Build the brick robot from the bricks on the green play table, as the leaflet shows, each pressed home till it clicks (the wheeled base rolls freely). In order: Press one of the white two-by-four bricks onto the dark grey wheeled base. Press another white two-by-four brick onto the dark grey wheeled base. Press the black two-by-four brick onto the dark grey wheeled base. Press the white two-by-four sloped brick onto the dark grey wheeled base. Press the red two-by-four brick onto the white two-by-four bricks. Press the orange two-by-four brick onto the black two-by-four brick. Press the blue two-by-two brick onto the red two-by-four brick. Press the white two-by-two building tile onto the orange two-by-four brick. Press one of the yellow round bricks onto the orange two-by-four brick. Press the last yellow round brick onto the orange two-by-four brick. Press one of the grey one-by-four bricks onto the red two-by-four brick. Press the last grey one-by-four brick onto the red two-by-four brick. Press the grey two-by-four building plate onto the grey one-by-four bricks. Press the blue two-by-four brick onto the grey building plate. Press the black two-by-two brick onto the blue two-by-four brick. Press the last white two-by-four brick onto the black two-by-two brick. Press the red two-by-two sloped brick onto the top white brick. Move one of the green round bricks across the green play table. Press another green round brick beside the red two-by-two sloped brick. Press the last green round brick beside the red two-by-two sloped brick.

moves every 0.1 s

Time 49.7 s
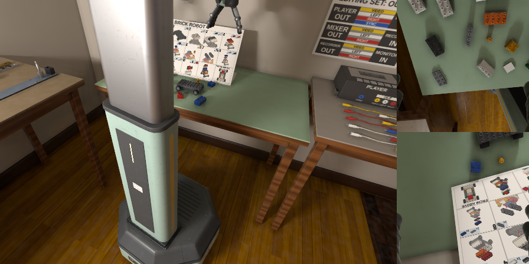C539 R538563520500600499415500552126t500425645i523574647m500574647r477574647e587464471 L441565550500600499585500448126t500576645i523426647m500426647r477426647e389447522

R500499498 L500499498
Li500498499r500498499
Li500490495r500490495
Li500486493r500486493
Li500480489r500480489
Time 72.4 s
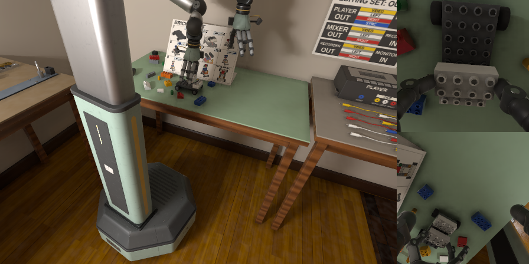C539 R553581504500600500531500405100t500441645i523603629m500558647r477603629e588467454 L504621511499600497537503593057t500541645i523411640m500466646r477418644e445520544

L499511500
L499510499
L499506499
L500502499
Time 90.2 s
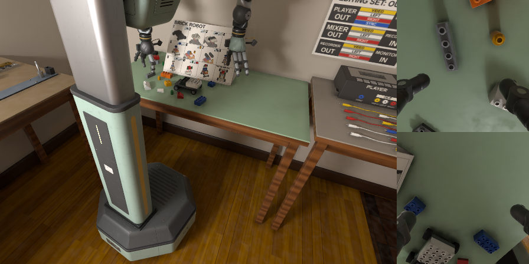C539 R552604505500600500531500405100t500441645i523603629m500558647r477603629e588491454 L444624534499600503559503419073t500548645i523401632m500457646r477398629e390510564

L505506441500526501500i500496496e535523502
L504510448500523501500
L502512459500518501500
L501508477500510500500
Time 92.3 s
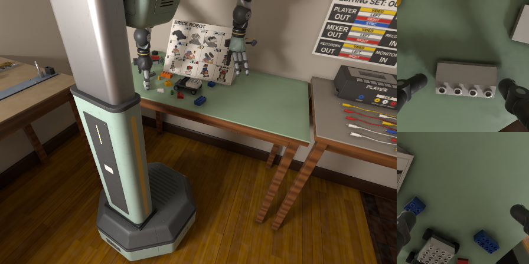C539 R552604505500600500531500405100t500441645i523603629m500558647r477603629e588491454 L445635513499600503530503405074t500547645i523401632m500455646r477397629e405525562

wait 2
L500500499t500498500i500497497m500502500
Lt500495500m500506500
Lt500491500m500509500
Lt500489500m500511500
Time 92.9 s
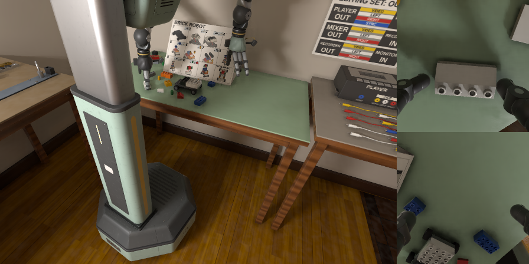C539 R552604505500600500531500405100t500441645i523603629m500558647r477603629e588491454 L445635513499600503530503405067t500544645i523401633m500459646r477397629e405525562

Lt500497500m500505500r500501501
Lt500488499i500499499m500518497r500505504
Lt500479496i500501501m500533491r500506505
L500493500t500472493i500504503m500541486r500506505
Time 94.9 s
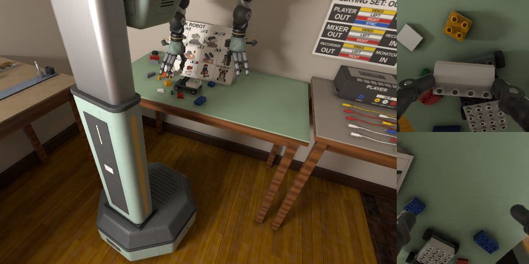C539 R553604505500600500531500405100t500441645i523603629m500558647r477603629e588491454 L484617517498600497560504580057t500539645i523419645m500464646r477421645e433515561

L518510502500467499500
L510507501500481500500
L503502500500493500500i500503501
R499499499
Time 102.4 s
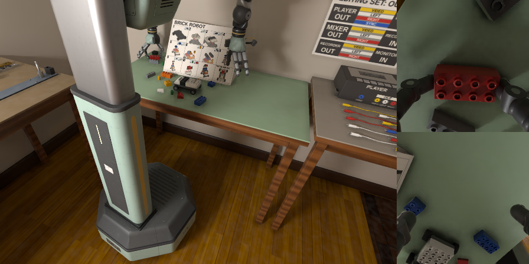C539 R552604505500600500531500405100t500441645i523603629m500558647r477603629e588491453 L438637612499600500596501529057t500541645i523403634m500467646r477402633e404516565

L500498498t500471493i500506505r500506505
Li500507505r500507505
Li500507504m500541484r500507505
Li500505503r500507504
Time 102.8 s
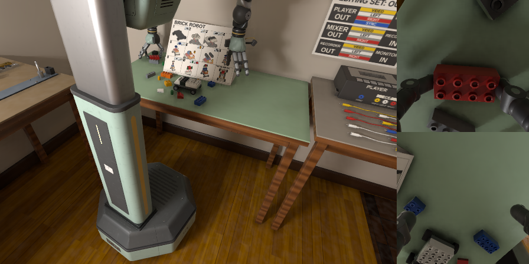C539 R552604505500600500531500405100t500441645i523603629m500558647r477603629e588491453 L438636612499600500596501529057t500541645i523410639m500466646r477409638e404516565

Li500506503r500507504
L500498499i500507504r500507504
L500492499r500507504
L500484495i500506503r500507504
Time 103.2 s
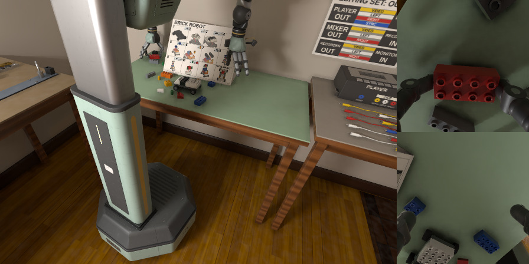C539 R552604505500600500531500405100t500441645i523603629m500558647r477603629e588491453 L439635612499600500596501529057t500541645i523417643m500466646r477416642e403515565

L498477478500497500500e479480501
L497474461500493500500e466476498
L499477448500491500500i500503501
L503483443500490500500
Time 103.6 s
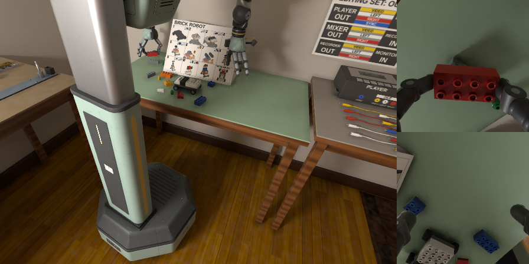C539 R552604504500600500531500405100t500441645i523603629m500558647r477603629e588491454 L438625594499600500592500539057t500541645i523422645m500466646r477421645e390507564

L507487442499489500500
L511490443499489500500
L515492443499489500500
L519492443499488500500e507502502
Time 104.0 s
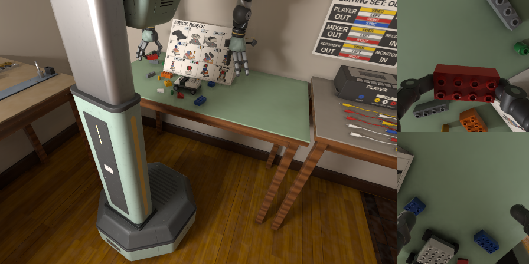C539 R552604505500600500531500405100t500441645i523603629m500558647r477603629e588491454 L443620569500600500584500554057t500541645i523423645m500466646r477421645e383506562

L523493444499488500500e518502505
L526494447500488500500
L530495448500487500500
L532495451499487500500
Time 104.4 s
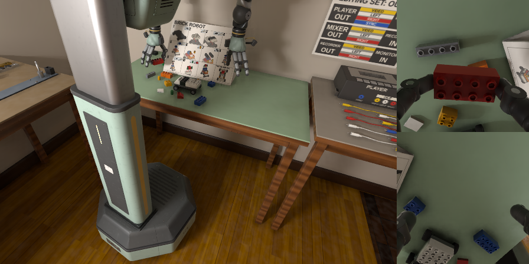C539 R552604505500600500531500405100t500441645i523603629m500558647r477603629e588491453 L455618546500600500572500569057t500541645i523423645m500466646r477421645e392508565

L535496453499488500500
L539497455499488500500
L542498458499488500500
L545499461500488500500e560510493
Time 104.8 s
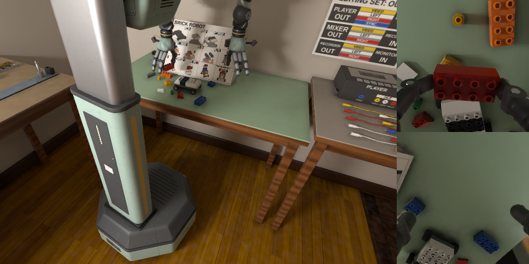C539 R552604505500600500531500405100t500441645i523603629m500558647r477603629e588491454 L471617530500600499560501580057t500541645i523423645m500466646r477421645e414514565

L547500465500488500500e560507489
L548500468500488500500e562498485
L550502471500489500500e560497481
L550503476500490500500
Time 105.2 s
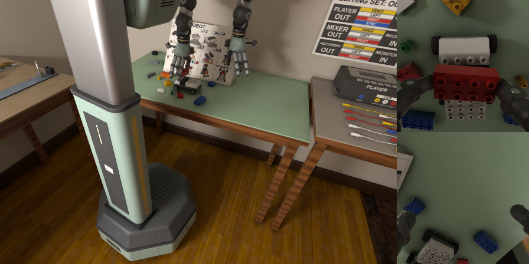C539 R553604504500600500531500405100t500441645i523603629m500558647r477603629e588491454 L495618514499600499544501590057t500541645i523423645m500466646r477421645e442515558

L542506481500492500500
L530507488500494499500
L515504495
L504501499
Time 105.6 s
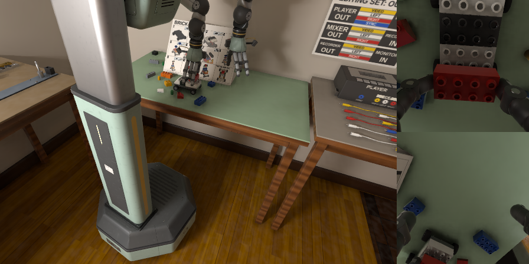C539 R553604504500600500531500405100t500441645i523603629m500558647r477603629e588491454 L506620510499600499537501593057t500541645i523423645m500466646r477421645e454518551

hold
hold
hold
hold
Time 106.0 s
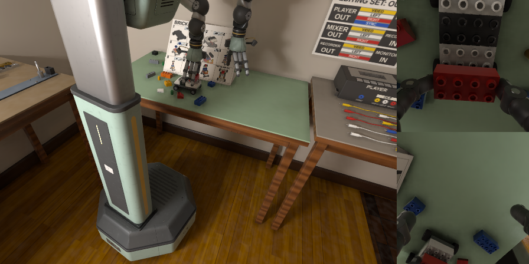C539 R553604504500600500531500405100t500441645i523603629m500558647r477603629e588491454 L507621510500600499537501593057t500541645i523423645m500466646r477421645e454518551

L498499500
L497500501
hold
hold
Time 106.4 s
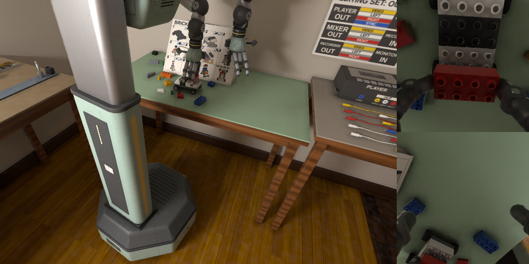C539 R553604504500600500531500405100t500441645i523603629m500558647r477603629e588491454 L506621510500600499537501593057t500541645i523423645m500466646r477421645e453518551

hold
L498502500500498500500
L497505500500497500500
L498504500
L499502500
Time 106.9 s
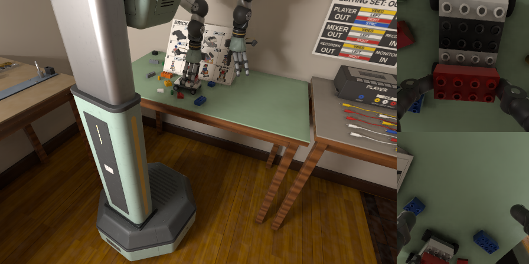C539 R553604504500600500531500405100t500441645i523603629m500558647r477603629e588491454 L506622510500600499535501594057t500541645i523423645m500466646r477421645e453520551

L499502500
L499503500
L498505500
L497508500
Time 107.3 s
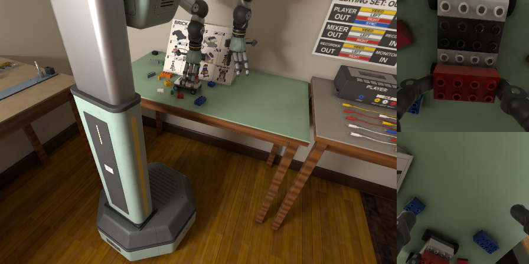C539 R553604504500600500531500405100t500441645i523603629m500558647r477603629e588491454 L506623510500600499535501594057t500541645i523423645m500466646r477421645e453520551

L496511500
L496513500
L496511500
hold
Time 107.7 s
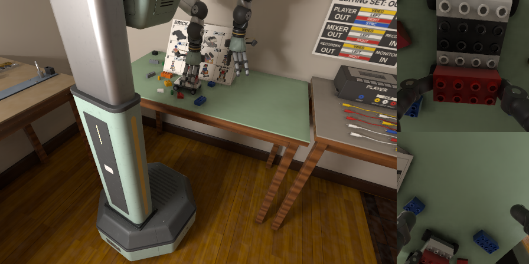C539 R553604504500600500531500405100t500441645i523603629m500558647r477603629e588491454 L506625510500600500535500594057t500541644i523423645m500467646r477421645e453521550

hold
hold
hold
hold
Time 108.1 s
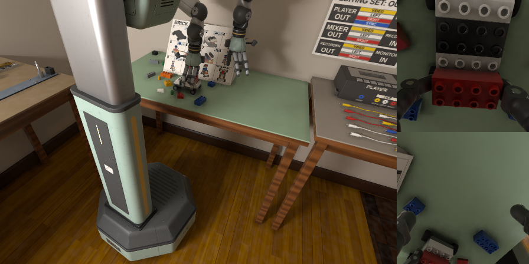C539 R553604504500600500531500405100t500441645i523603629m500558647r477603629e588491454 L505626510500600499535501594056t500541645i523423645m500467646r477421645e453522550

L498501500t500477496m500533490
L498500500t500491499m500513498
L499500500t500501500m500500501
Lm500499500
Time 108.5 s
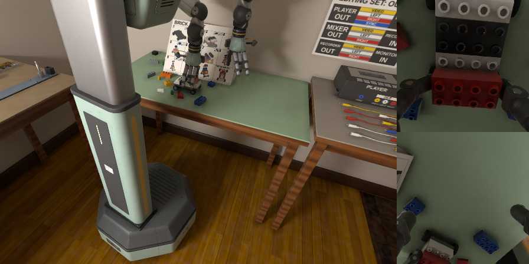C539 R553604504500600500531500405100t500441645i523603629m500558647r477603629e588491454 L506626510500600499535501594060t500542645i523423645m500465646r477421645e453522550

Lt500501500
L498499499t500501500
L498490499t500503500m500499500
L497481502501502500500t500506500i500493497m500493500r500493496
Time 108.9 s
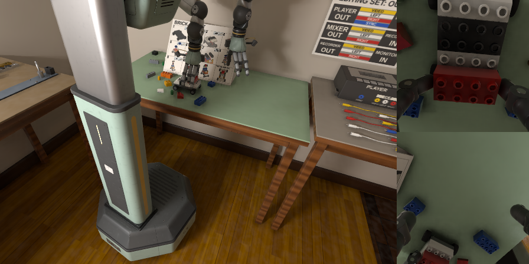C539 R553604504500600500531500405100t500441645i523603629m500558647r477603629e588491454 L505623510500600499535501594063t500544645i523423645m500464646r477421645e453521551

L486479512501515500500t500509500i500484491m500488500r500486492
L475482523500529500500t500506500i500483491m500489500r500483489
L468489530500537500500t500502500i500485490m500494500r500487491
L466496531500539500500t500498500i500489491m500499500r500489491e468479518
